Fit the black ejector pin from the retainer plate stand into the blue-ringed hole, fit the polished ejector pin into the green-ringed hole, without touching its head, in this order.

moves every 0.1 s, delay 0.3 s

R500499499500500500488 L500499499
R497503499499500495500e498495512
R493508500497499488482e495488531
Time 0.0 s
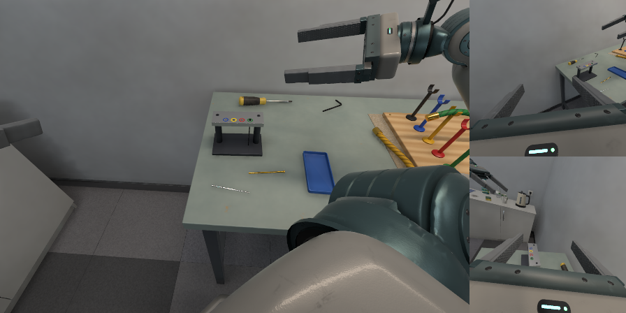C548 R530549365411526537532481593128e639588301 L410553321535536586593501462128e347577206

R489514500496498480500e490477549
R487517501495498474484e488464560
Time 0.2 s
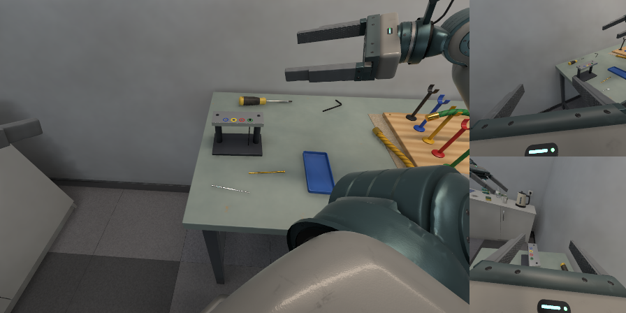C548 R530549365411528536532481593116e639588302 L410553322535537586593501462128e347577207

R487519501494498471500e486451561
R487519501493497470484e481445562 L500499498
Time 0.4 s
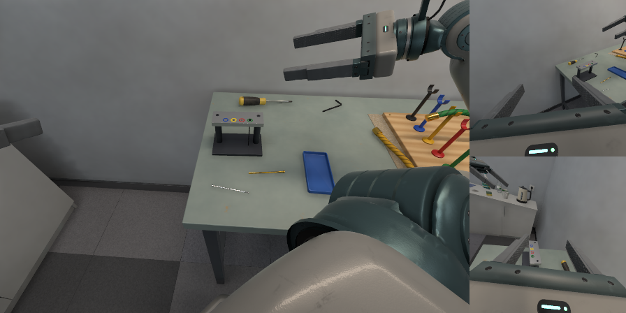C548 R528551366413534535530481593099e638587305 L410553322535537586593501462128e347577207

R488519500493496470500e475443560
R488518500493496469484
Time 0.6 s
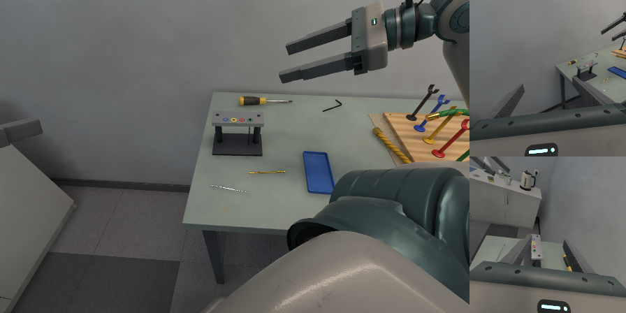C548 R525555366422553532524479595083e635577320 L410553322535537586593501462128e347577207

R489518499492496470500
R489517499492496470490
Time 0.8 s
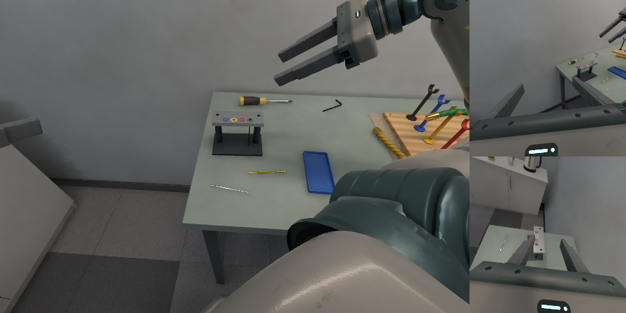C548 R524558366429565528520480596067e634572325 L410553322535537586593501462128e347577207

R488517499491495471500
R487517500491495471495
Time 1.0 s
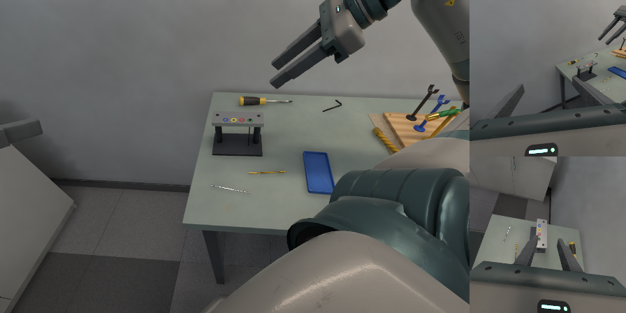C548 R522561367442578523513481597051e629562336 L410553321535537586593501462128e347577206

R486520500491495471500e449445538
R486523500491494472500e447446532
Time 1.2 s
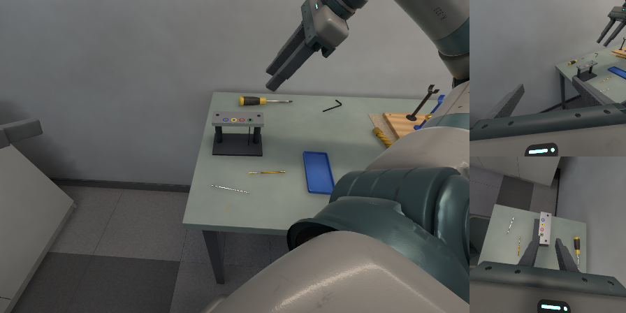C548 R520565367456588517508484598041e623552345 L410553321535537586593501462128e347577206

R490525500493495477500e455454522
R495525499494497484500
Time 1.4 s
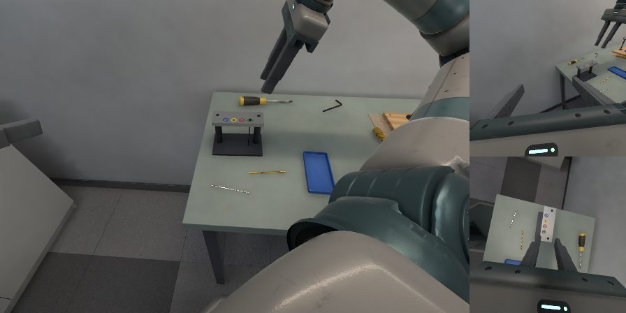C548 R517568367472595510502490599036e615542353 L410553321535537586593501462128e347577206

R499520498497499491500
hold
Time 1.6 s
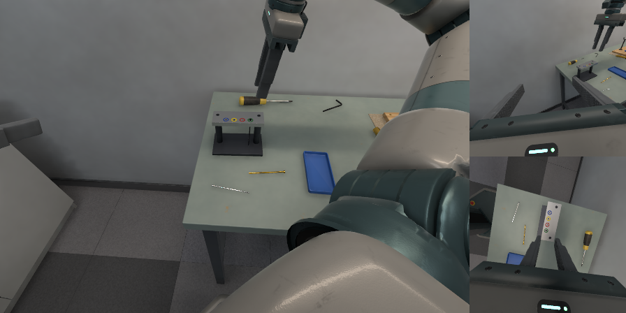C548 R515572367489599504497496600036e606533359 L410553321535537586593501462128e347577206

hold
R500500499
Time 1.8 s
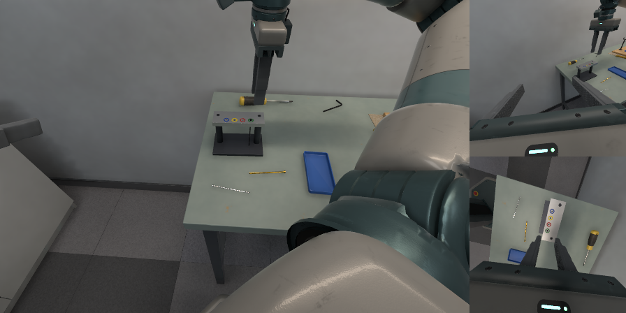C548 R514577367498600500495500600036e600527362 L410553321535537586593501462128e348577206

hold
hold
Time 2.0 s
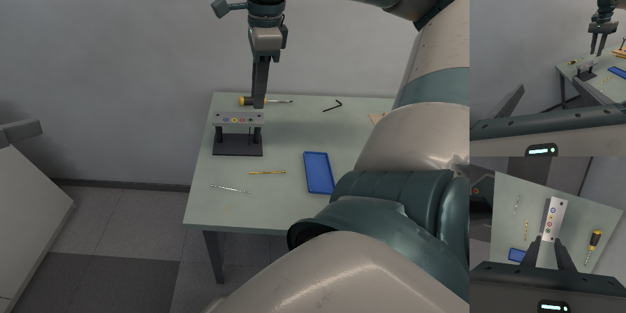C548 R514579367500600500495500600036e598526362 L410553321535537586593501462128e347577206

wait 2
R500498498
hold
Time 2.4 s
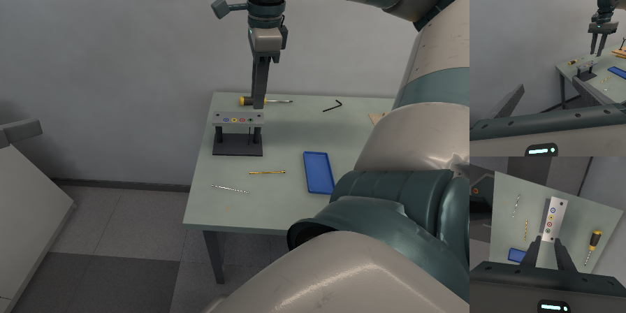C548 R514579367500600500495500600036e598526362 L410553321535537586593501462128e347577206

R500498498
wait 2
R497509498500500500487
R493519498500500500477
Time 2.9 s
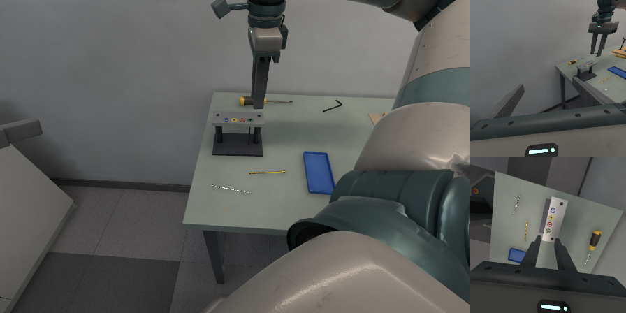C548 R514579367500600500495500600036e598526362 L410553321535537586593501462128e347577206

R492526498
R493526499e494498503
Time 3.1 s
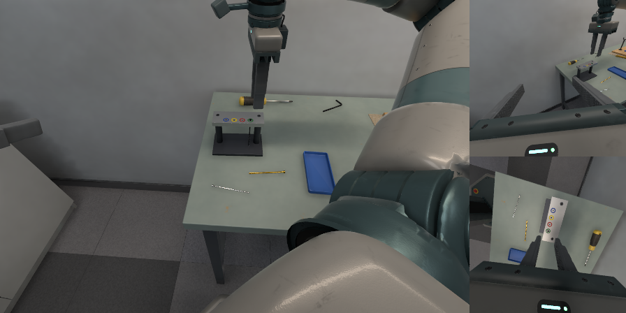C548 R514579367500600500495500600035e598526362 L410553321535537586593501462128e347577206

R496523499
R498519499
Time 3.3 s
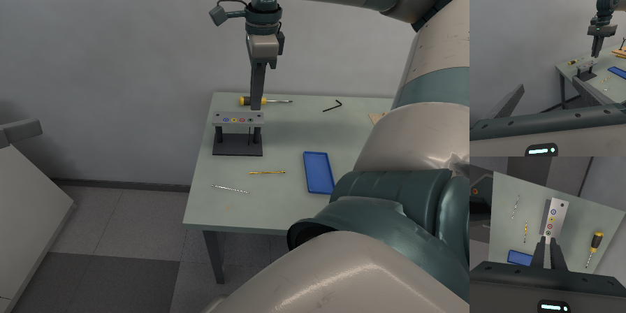C548 R512583367500600500495500600013e597526363 L410553321535537586593501462128e347577206

R499515498
R500511499
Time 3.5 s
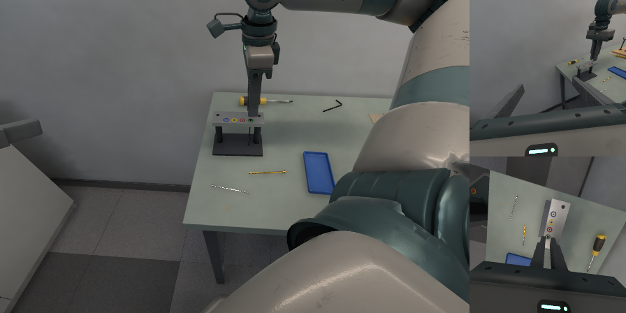C548 R511588367500600500495500600013e596527363 L410553321535537586593501462128e348577206

R500506499
hold
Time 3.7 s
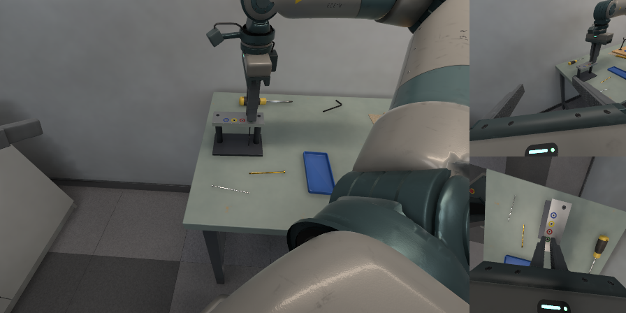C548 R511592367500600500495500600013e596526364 L410553321535537586593501462128e347577206

hold
hold
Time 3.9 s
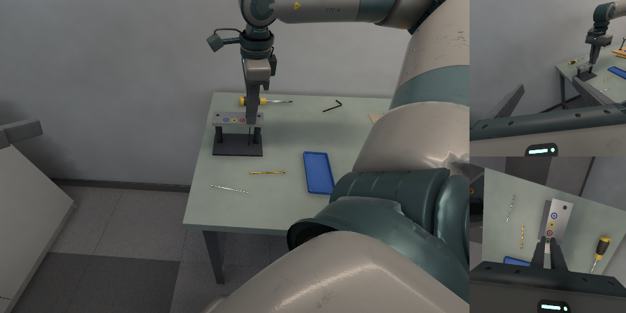C548 R511593367500600500495500600013e596527364 L410553321535537586593501462128e347577206

R500501500
R500500500500500500487
R500499500
hold
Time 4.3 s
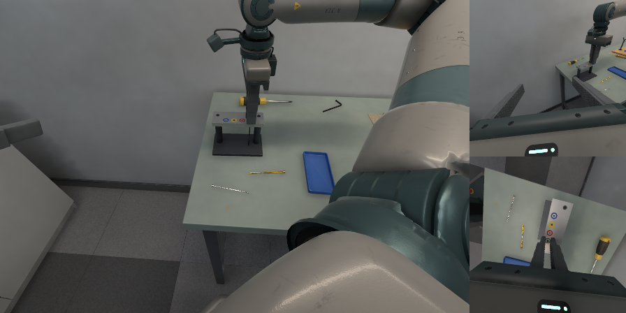C548 R511593367500600500495500600013e596527364 L410553321535537586593501462128e347578206

hold
R500497500
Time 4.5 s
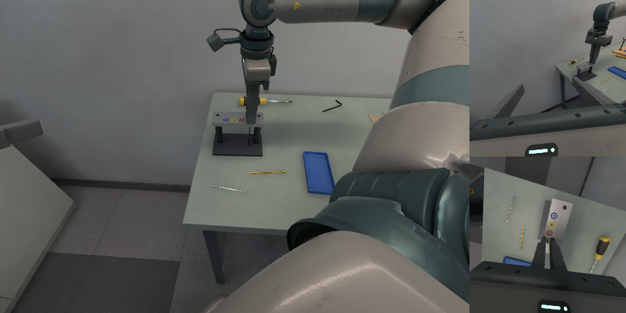C548 R511593367500600500495500600005e596527364 L410553321535537586593501462128e347578206

R500488500
R500476500
R500467499
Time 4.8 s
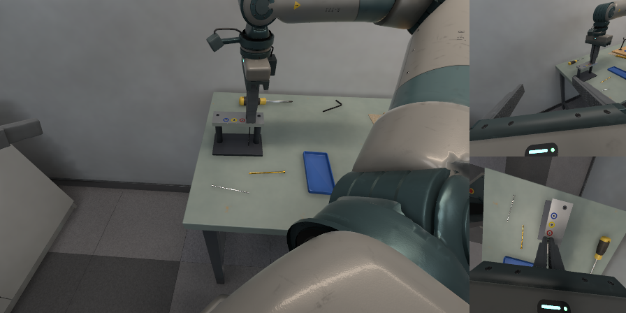C548 R511593367500600500495500600005e596527364 L410553321535537586593501462128e347577206

R500463499
R501463499
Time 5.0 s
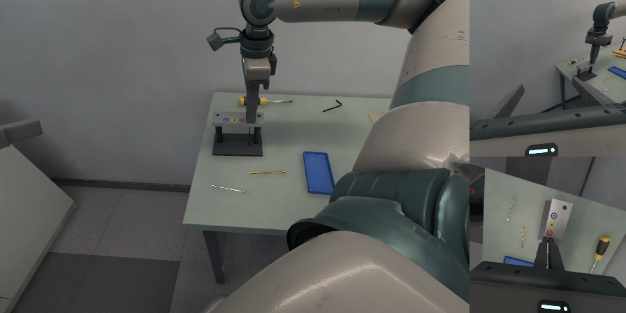C548 R511592367500600500495500600005e596527364 L410553321535537586593501462128e347577206

R501463499
R500467499e495489499
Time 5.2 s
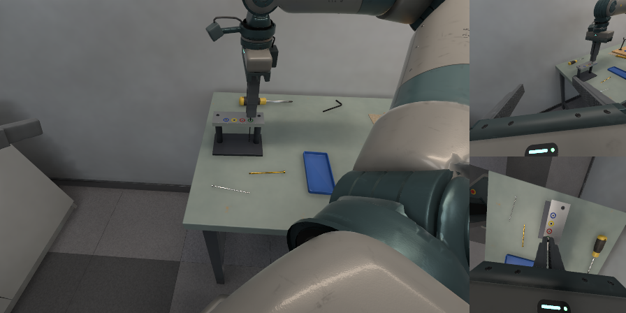C548 R511587367500600500495500600005e596525363 L410553321535537586593501462128e347577206

R500470498
R499475498
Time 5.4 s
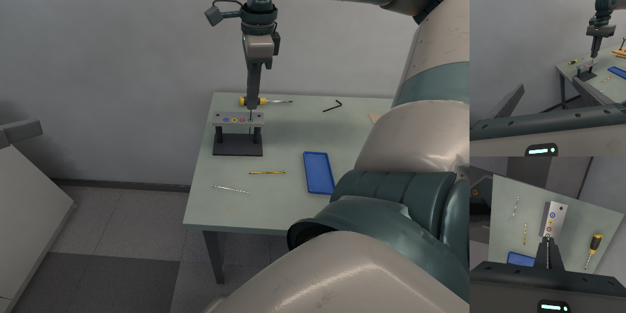C548 R511581367500600500495500600005e595522363 L410553321535537586593501462128e347577206

R498477499
R491482499
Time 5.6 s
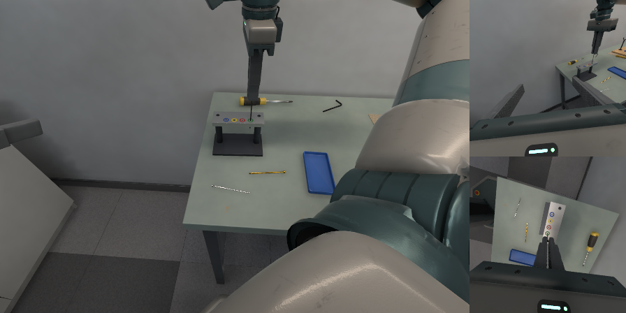C548 R511574367500600500495500600005e595520362 L410553321535537586593501462128e347577206

R483486499
R473491499
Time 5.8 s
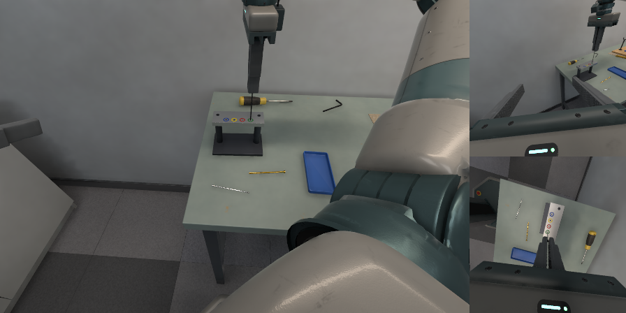C548 R511569367500600500495500600005e594517362 L410553321535537586593501462128e347577206

R468495500
R468499500
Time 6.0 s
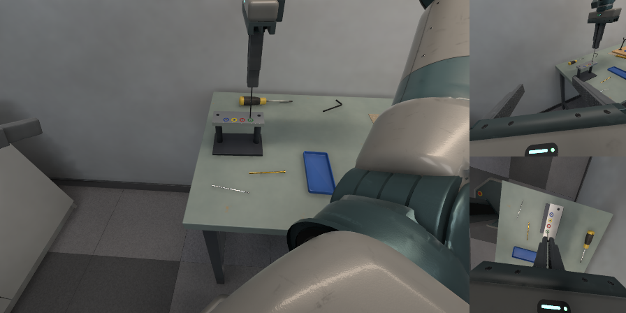C548 R510566367500600500495500600005e593516362 L410553321535537586593501462128e347577206

R473503500
R482507499e483499507
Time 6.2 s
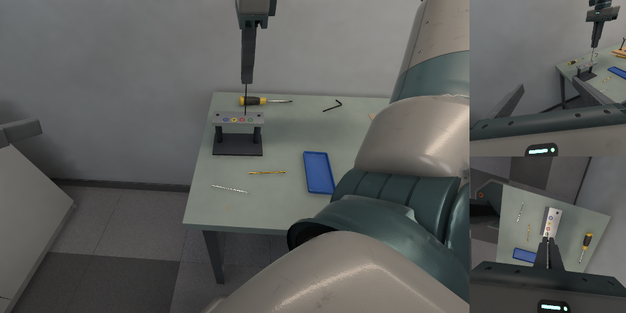C548 R506564367500600500495500600005e589512362 L410553321535537586593501462128e347577206

R490508499
R496508499
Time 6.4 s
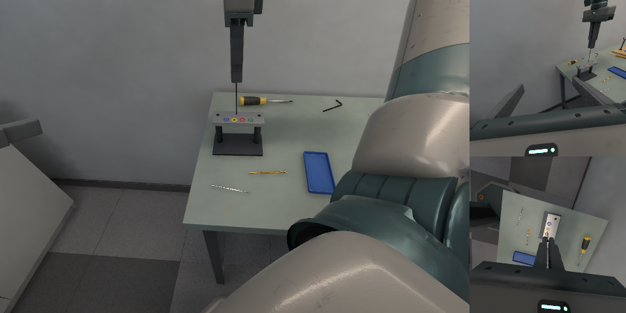C548 R500564367501600500495500600005e584508364 L410553321535537586593501462128e348577206

R498506499
hold
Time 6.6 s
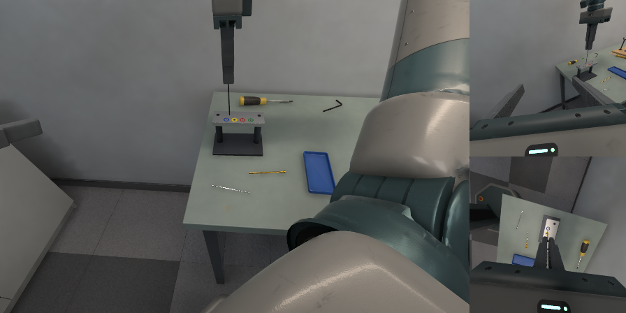C548 R496565367501600500495500600005e580507365 L410553321535537586593501462128e348577206

R500501499
hold
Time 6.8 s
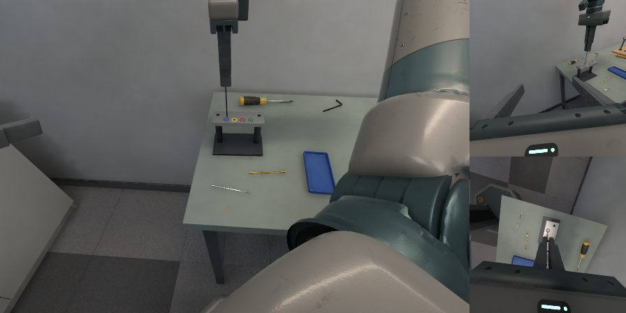C548 R495567367500600500495500600005e579508365 L410553321535537586593501462128e348577206

hold
hold
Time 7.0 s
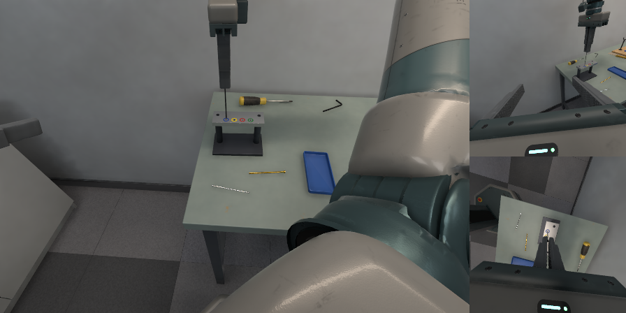C548 R494568367500600500495500600005e579508365 L410553321535537586593501462128e348577206

R500503499
R500505499
R500505499
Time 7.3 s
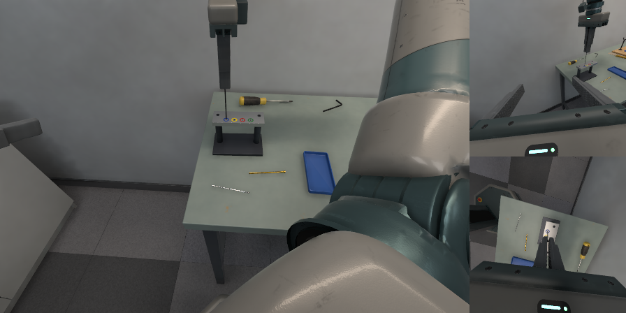C548 R494568367500600500495500600005e579509365 L410553321535537586593501462128e348577206

hold
hold
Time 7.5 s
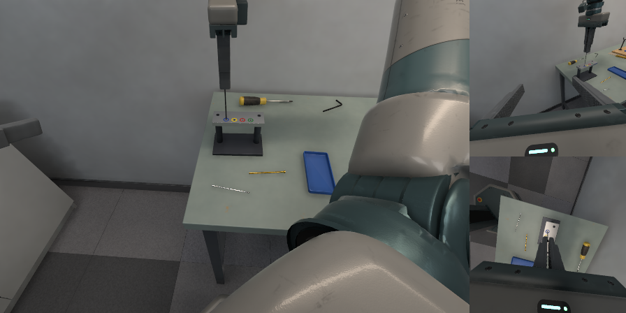C548 R494569367500600500495500600005e579509366 L410553321535537586593501462128e348577206

hold
R501510499
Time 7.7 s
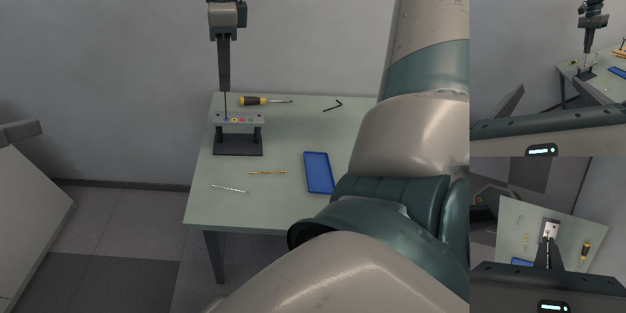C548 R494570367500600500495500600005e579509366 L410553321535537586593501462128e348577206

R501520499
R501529499
R501531499
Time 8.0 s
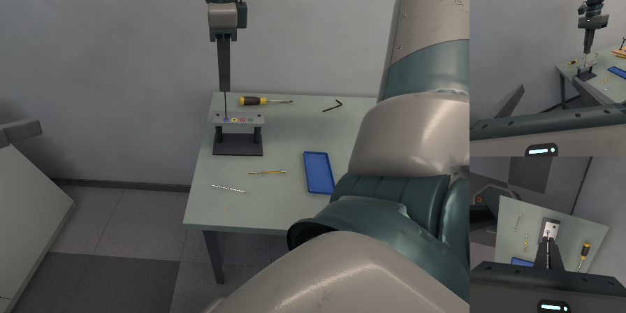C548 R494570367500600500495500600005e579509366 L410553321535537586593501462128e348577206

R501532498
R501532498e499516507
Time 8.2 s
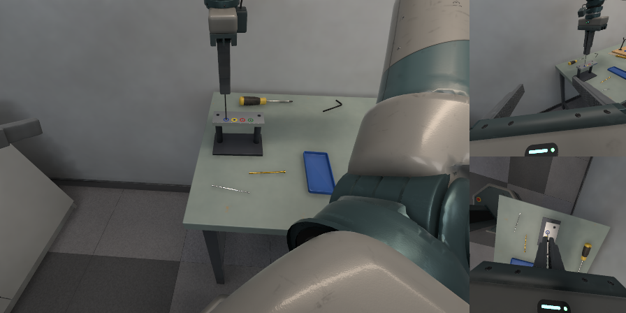C548 R494573367500600500495500600005e579510366 L410553321535537586593501462128e348577206

R500528499e498514506
R500525499e497507504
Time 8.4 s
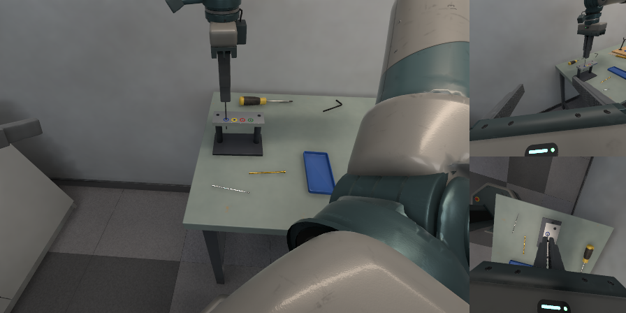C548 R494578367500600500495500600005e579512367 L410553321535537586593501462128e348577206

R500519499e497500501
R500513499e497496500
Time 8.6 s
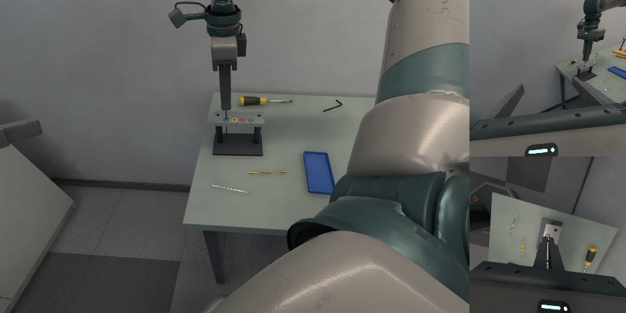C548 R495586367500600500495500600005e579516369 L410553321535537586593501462128e348577206

R500507499e498497500
hold
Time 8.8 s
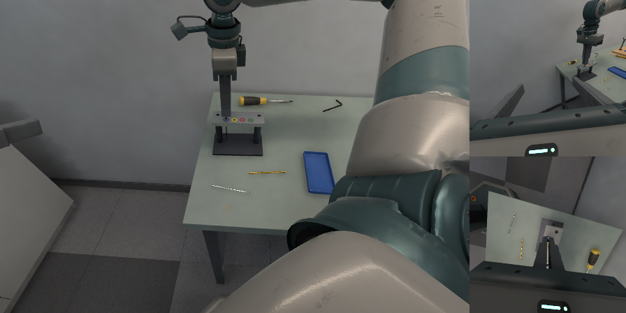C548 R494589367500600500495500600005e579516369 L410553321535537586593501462128e348577206

hold
hold
